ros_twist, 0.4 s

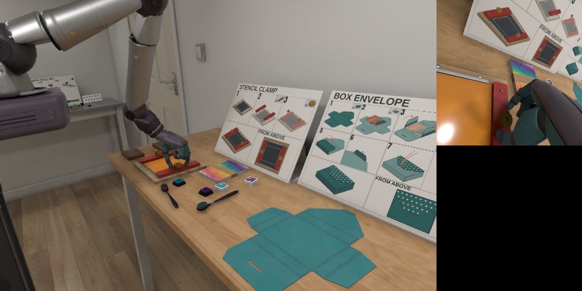R 463 35 39, 0 0 -100, 89 -45 0, 23, tips 15 20 125, 15 73 126, 6 44 74, -10 40 66, -21 39 60. Base. Camera 68 -863 419, 50 80 -32, 83 -55 -8

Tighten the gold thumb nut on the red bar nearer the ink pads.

twist: {linear: {x: -0.003, y: 0.002, z: 0.000}, angular: {x: -0.01, y: 0.00, z: -0.68}}
gripper: {position: 0.022}
thumb: {thumb_x: 0.000, thumb_y: 0.003, thumb_z: 0.000}
index: {index_x: 0.000, index_y: -0.002, index_z: -0.003}
middle: {middle_x: 0.000, middle_y: 0.000, middle_z: 0.000}
ring: {ring_x: 0.000, ring_y: 0.000, ring_z: 0.000}
little: {little_x: 0.000, little_y: 0.000, little_z: 0.000}
cmd_vel: {linear: {x: 0.000, y: 0.000}, angular: {z: 0.000}}
